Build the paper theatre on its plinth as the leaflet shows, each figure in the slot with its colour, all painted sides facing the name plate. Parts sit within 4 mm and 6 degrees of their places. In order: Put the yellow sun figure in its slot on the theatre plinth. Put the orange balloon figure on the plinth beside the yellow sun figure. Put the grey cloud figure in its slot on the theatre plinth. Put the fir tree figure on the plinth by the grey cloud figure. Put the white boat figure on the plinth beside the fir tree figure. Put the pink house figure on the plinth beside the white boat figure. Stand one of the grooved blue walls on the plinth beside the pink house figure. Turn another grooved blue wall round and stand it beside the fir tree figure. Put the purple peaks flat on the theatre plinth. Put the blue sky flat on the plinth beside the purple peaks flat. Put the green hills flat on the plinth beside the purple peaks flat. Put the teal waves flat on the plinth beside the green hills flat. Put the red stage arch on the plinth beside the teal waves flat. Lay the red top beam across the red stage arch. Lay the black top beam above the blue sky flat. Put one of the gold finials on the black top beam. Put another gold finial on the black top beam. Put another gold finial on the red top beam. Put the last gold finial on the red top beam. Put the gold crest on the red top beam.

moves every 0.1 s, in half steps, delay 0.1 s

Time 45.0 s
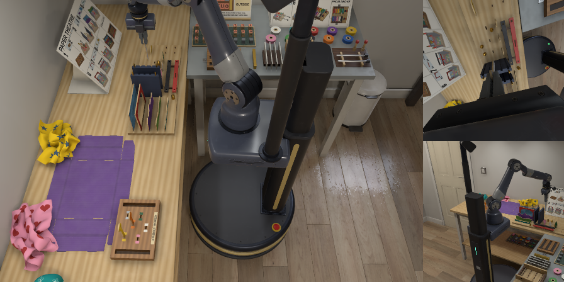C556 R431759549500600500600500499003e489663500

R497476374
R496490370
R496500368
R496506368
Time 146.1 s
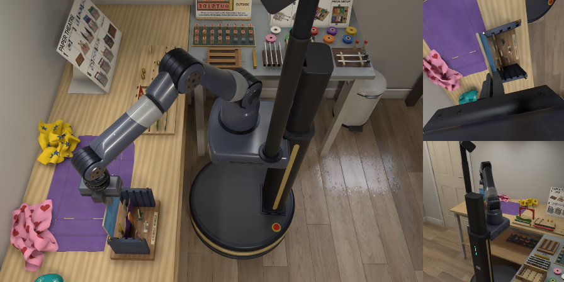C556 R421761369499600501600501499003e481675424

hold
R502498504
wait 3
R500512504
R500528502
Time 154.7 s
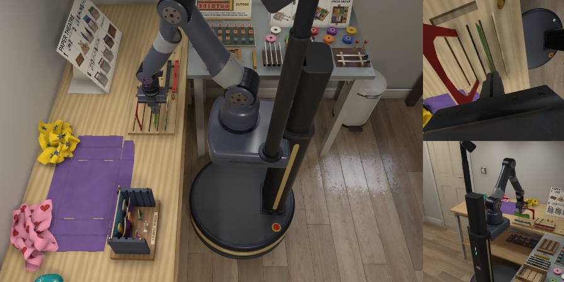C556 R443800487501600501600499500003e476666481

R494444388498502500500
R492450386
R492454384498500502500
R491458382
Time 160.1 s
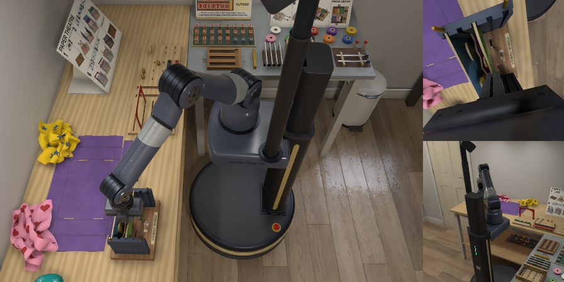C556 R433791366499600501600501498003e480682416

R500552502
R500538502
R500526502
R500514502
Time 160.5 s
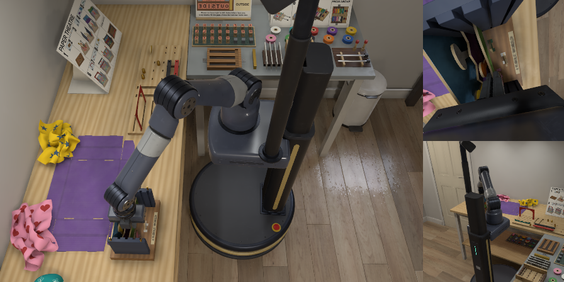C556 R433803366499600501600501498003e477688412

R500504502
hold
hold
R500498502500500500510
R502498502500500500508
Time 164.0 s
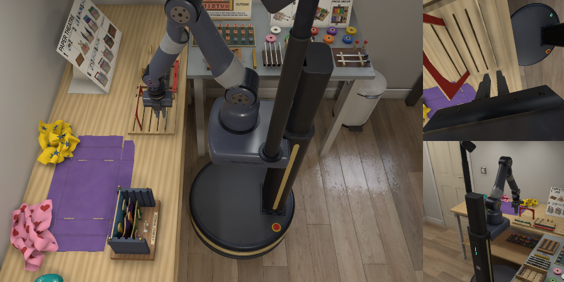C556 R450799484500600499600500499016e480662478

R511550583
R506544554
R503534526
R501524508502500500500
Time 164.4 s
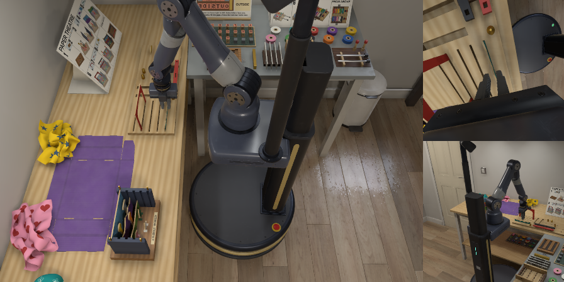C556 R452810502500600499600500499016e474670493

R500514502
R498506500
R500502500
hold
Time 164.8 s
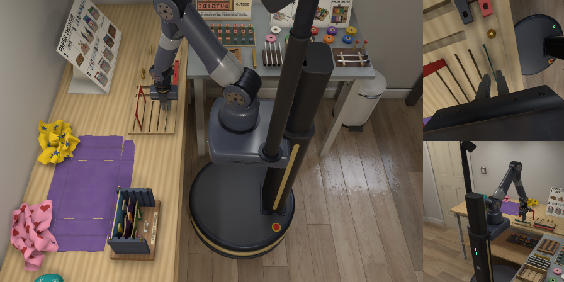C556 R452814503501600500600499499016e471673494

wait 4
R502500498
hold
hold
hold
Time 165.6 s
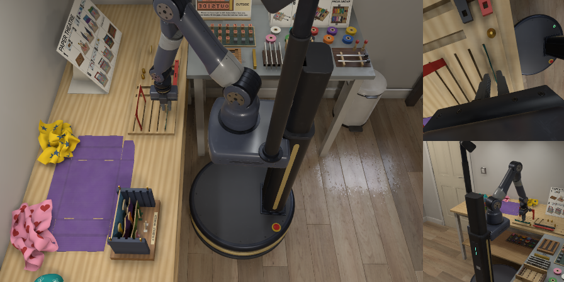C556 R452814503501600500600499499016e471673494

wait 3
R498512500
R498522500500500498500
R500522500
R502514500
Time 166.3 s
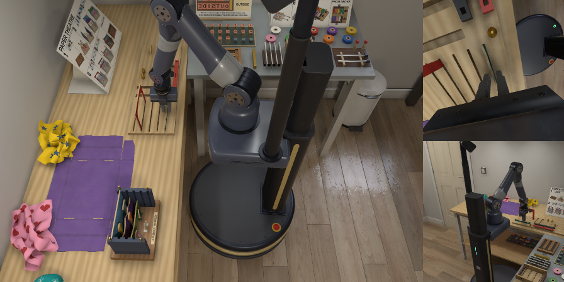C556 R452817503502600500600498499016e469675495

R500506500
hold
hold
R502500500500500500484
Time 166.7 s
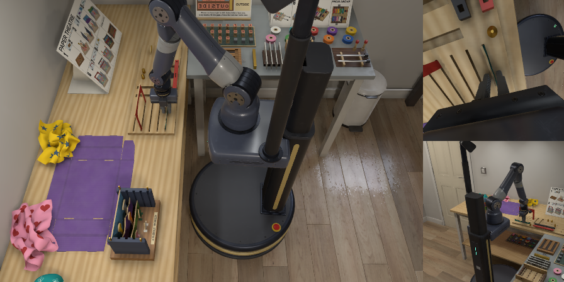C556 R452818503502600500600498499016e467677496

hold
hold
hold
hold
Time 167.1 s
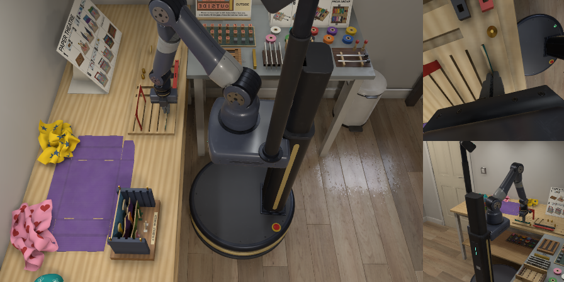C556 R452819503502600500600498499003e467677496

hold
R502484500
R502468500
R503452494
R502440484
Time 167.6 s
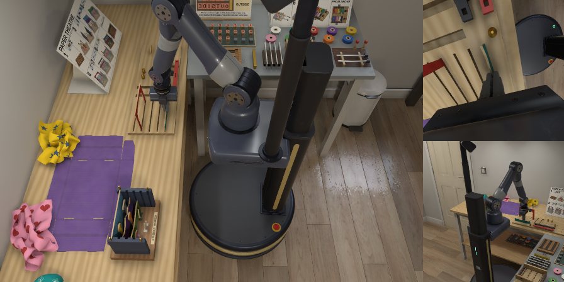C556 R452814503502600500600498499003e470674494

R497428454
R492422426
R492426404
R491434392498500502500
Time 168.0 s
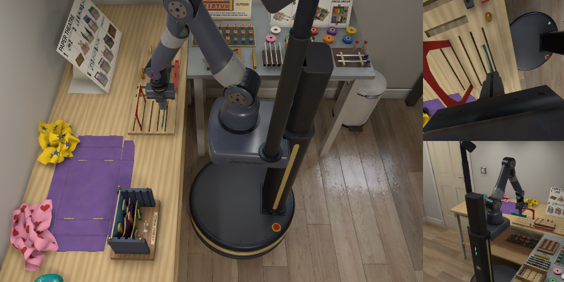C556 R451798491501600500600499499003e481663483

R492440384
R489446382
R489452378
R489454376
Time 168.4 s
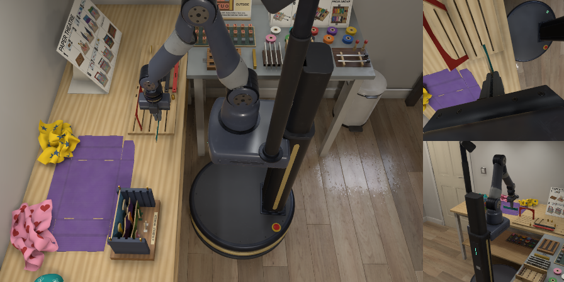C556 R448785466500600501600500499003e492655468

R489458376
R489462376
R489466376
R489468375498502500500
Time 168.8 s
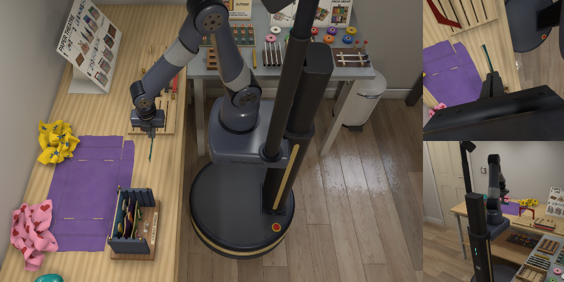C556 R446776439500600501600500499003e498654458

R488472373
R486476373498500502500
R486480371
R488486373
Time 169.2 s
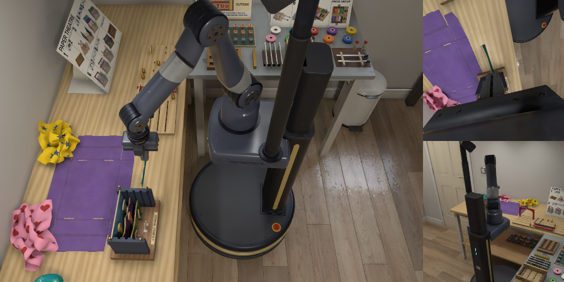C556 R443770411499600501600501498003e497656448

R488494371
R487506375
R488522391
R491536416
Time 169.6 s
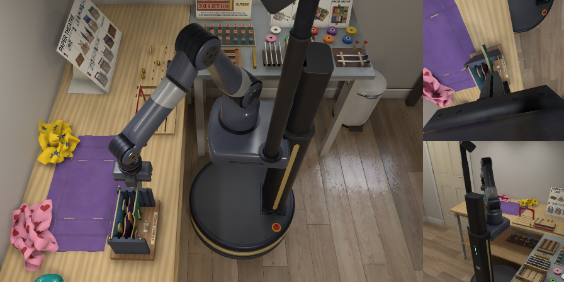C556 R440770383499600501600501498003e492663434

R495542452
R498538482
R500526498
R500516500
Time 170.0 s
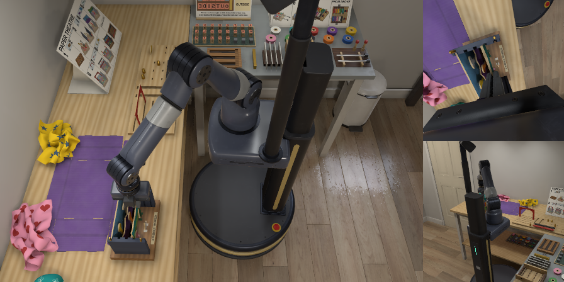C556 R439779374499600501600501498003e487670425

hold
hold
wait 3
R500498504
hold
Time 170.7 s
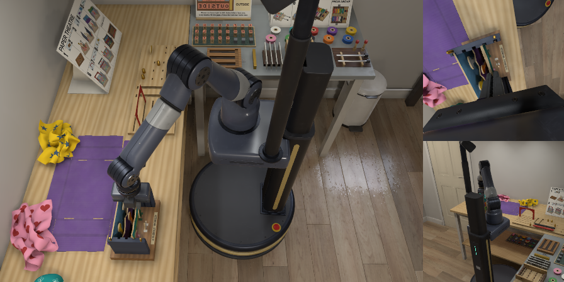C556 R439780374499600501600501498003e487671424

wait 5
R502500502
R502504502
R502508502
R502508502
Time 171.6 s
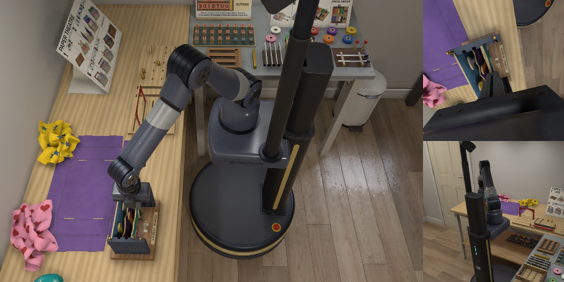C556 R439781374499600501600501498003e487671424

R500508502
R500508502
R500510502
R502510502
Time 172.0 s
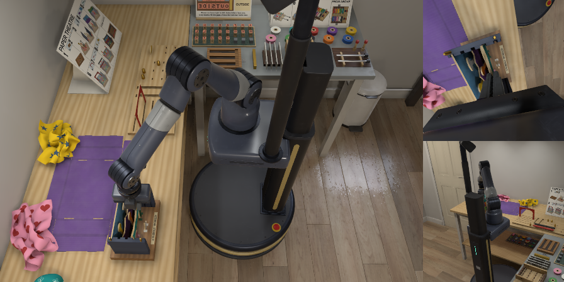C556 R439783374499600501600501498003e486672423

R502506502
hold
R500500504
hold
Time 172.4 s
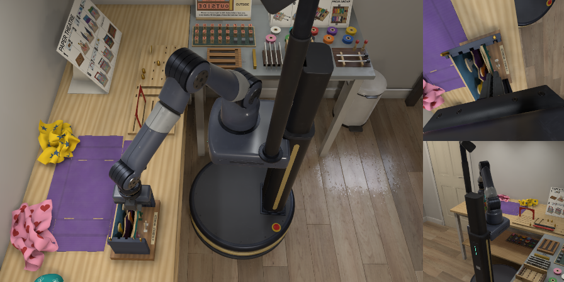C556 R439784374499600500600501498003e485673422

hold
R502514502
R500532502
R500548502
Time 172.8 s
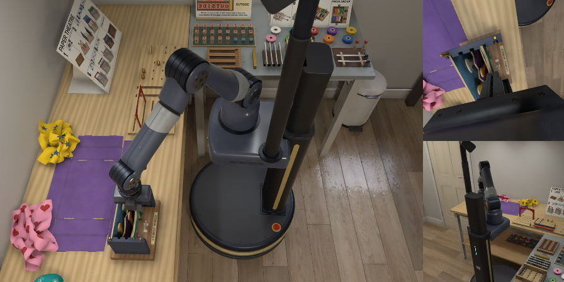C556 R439786374499600500600501498003e485673422

R500558502
R500562502
R500562502
R500550502
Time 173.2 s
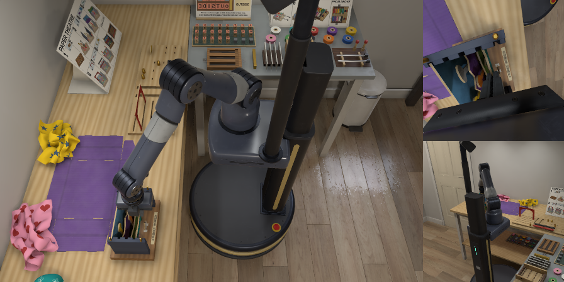C556 R439798374499600501600501498003e481679418

R500536502
R500522502
R500512502
R500504502
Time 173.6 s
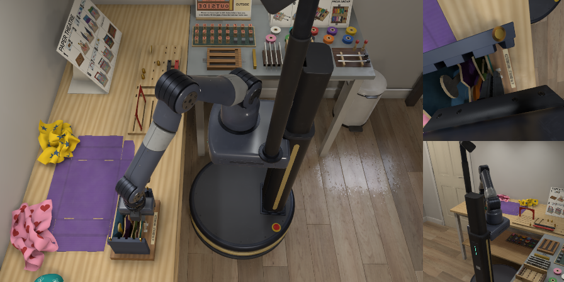C556 R439807374499600501600501498003e478685415

hold
R502498502500500502500
hold
hold
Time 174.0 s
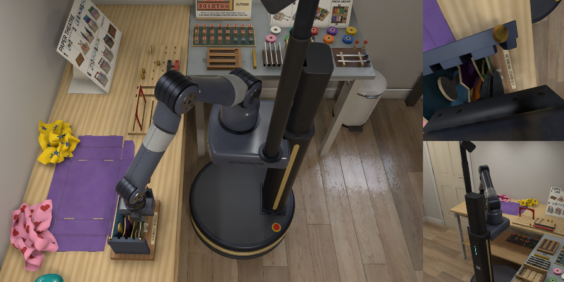C556 R439808374498600501600502498003e478685414

R500498502500500500510
R500498502500500500508
hold
hold
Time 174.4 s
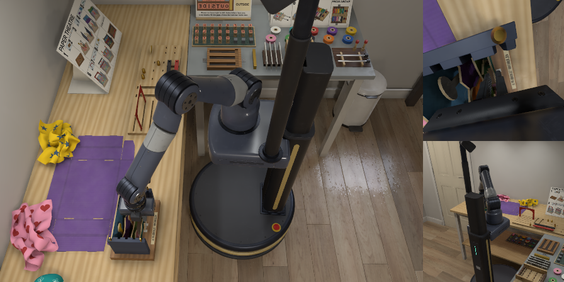C556 R439808374498600501600502498011e478685414

hold
hold
R502482502
R502460502
R500430502
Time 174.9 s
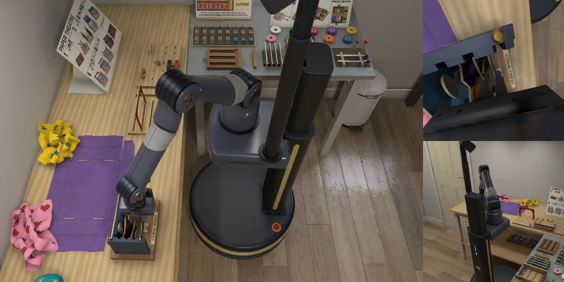C556 R439806375498600501600502498011e478684415

R500408504500500500505
R501398512
R499402526
R494418561
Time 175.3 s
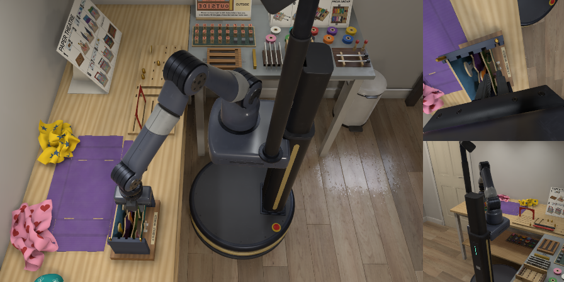C556 R439786376498600500600502499016e484674422

R490442598
R489460620
R489474626
R488486628
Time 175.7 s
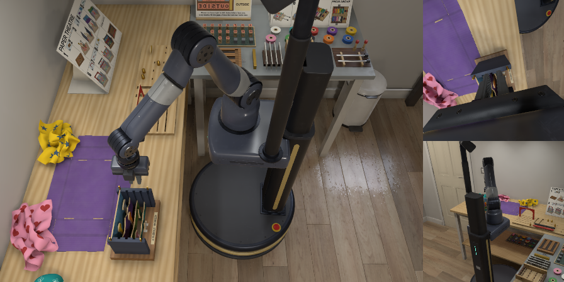C556 R437774398498600500600502498016e489663436

R486492628500500498500
R488496628
R488500630
R488504630
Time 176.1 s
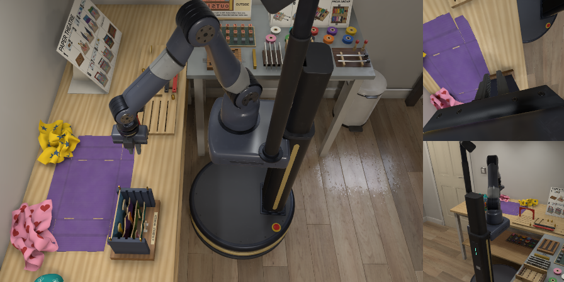C556 R434773425499600499600501498016e492658450

R486508630
R486510632
R486512630
R486516630502500500500
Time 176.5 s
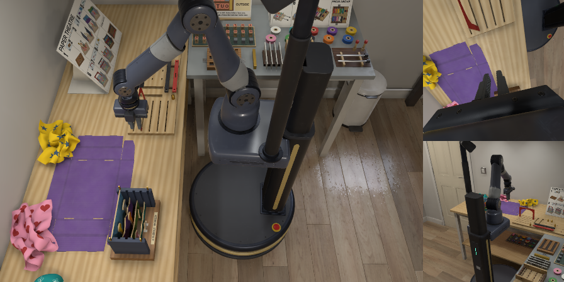C556 R431774454499600499600501498016e491656461

R487520626
R488522630
R487526624502498500500
R488532614
